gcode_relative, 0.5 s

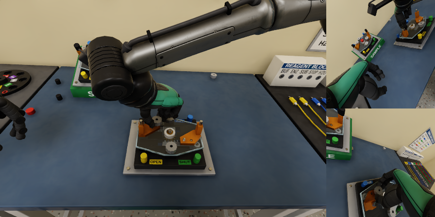R 442 -97 80, 3 -2 -100, 53 -85 3, 20, tips 14 30 124, 24 65 125, 6 64 125, -10 41 57, -22 42 51. L 428 206 109, 0 0 -100, -77 64 0, 21, tips 15 -28 125, 24 -65 126, 6 -64 126, -10 -40 66, -22 -39 60. Base. Head -16 32. Camera 175 -23 379, 69 -23 -69, -26 -96 6

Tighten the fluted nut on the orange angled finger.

T1 G91 G1 X-0.1 Y-0.2 Z0.3 A-0.2 B0.4 C-0.1 S4.8
T1 M100 (thumb) -0.4 -1.0 0.2
T1 M100 (index) 0.0 -1.0 0.1
T1 M100 (middle) 0.0 -1.7 -0.7
T1 M100 (ring) -1.1 2.7 -1.4
T2 G91 G1 X0.0 Y0.0 Z0.0 A0.0 B0.0 C0.0 S21.4
